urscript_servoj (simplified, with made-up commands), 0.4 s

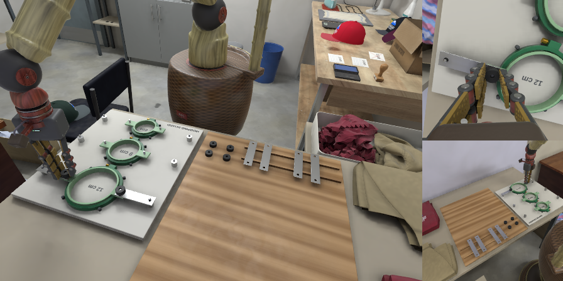R joints -3 35 25 75 0 45 143, 701 41 62, 0 0 -100, -65 76 0, 23. Torso joints 214. Base. Camera 832 615 559, -62 -45 -64, -61 79 4
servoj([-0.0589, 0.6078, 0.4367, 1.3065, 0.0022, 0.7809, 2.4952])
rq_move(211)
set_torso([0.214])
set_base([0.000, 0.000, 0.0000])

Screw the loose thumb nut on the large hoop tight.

servoj([-0.0590, 0.6244, 0.4033, 1.3275, 0.0009, 0.7779, 2.4962])
rq_move(182)
set_base([0.000, 0.000, -0.0001])
